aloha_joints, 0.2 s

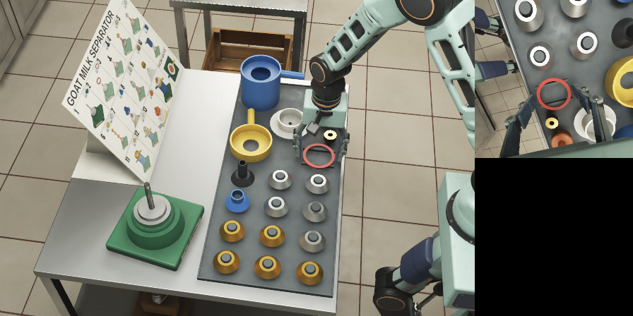R joints 28 33 -10 121 11 27 -137, 357 -241 893, -1 1 -100, 100 0 -1, 88. Torso joints 411. Base. Camera 391 713 2028, 11 -62 -78, -99 -16 -2
[0.491, 0.574, -0.169, 2.112, 0.200, 0.479, -2.386, 0.63, 0.411, 0.000, 0.000, 0.000]

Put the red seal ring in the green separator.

[0.483, 0.574, -0.174, 2.114, 0.199, 0.474, -2.382, 0.63, 0.411, 0.000, 0.000, 0.000]
